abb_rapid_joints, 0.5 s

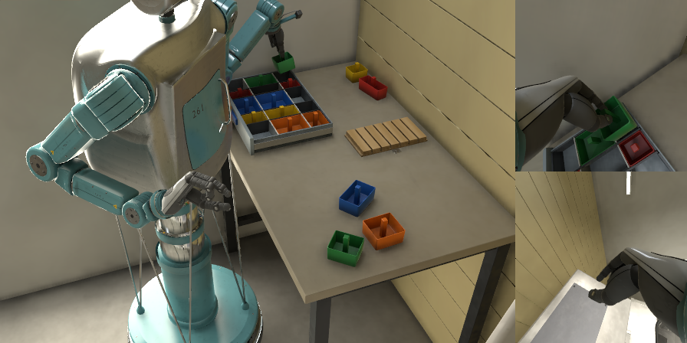R joints -48 -1 11 139 -5 35 15, 307 -268 291, 99 1 -11, 11 0 99, 11, tips 15 28 125, 15 65 126, 6 43 74. L joints -14 16 78 119 5 -106 64, 73 656 137, 27 2 -96, 63 -76 15, 2, tips 16 -34 124, 17 -57 125, 7 -45 63. Torso joints 357. Base. Camera 756 -1087 1107, -32 71 -62, 92 39 -3
T_ROB_R: MoveAbsJ [-47.6,-1.2,11.4,139.4,-4.6,34.6,15.4], vmax, fine, tool0;
T_ROB_R: g_MoveTo 11.1;
T_ROB_R: Set_thumb [15.4,28.1,124.7];
T_ROB_R: Set_index [15.3,65.2,125.5];
T_ROB_R: Set_middle [6.4,43.1,74.2];
T_ROB_L: MoveAbsJ [-13.9,16.3,77.8,119.3,4.7,-105.6,64.4], vmax, fine, tool0;
T_ROB_L: g_MoveTo 2.1;
T_ROB_L: Set_thumb [16.0,-33.9,124.2];
T_ROB_L: Set_index [16.8,-57.1,125.2];
T_ROB_L: Set_middle [6.7,-44.9,62.8];
Set_torso [356.6];
Set_base [0.0,0.0,0.0];

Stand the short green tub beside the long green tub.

T_ROB_R: g_MoveTo 11.5;
T_ROB_R: Set_thumb [15.5,27.9,124.7];
T_ROB_R: Set_index [15.3,65.0,125.5];
T_ROB_R: Set_middle [6.4,43.4,73.5];
T_ROB_L: MoveAbsJ [-13.7,15.8,77.5,118.3,4.0,-104.9,64.9], vmax, fine, tool0;
T_ROB_L: g_MoveTo 0.0;
T_ROB_L: Set_thumb [17.4,-42.9,121.8];
T_ROB_L: Set_index [17.2,-48.2,121.8];
T_ROB_L: Set_middle [6.7,-45.0,62.7];
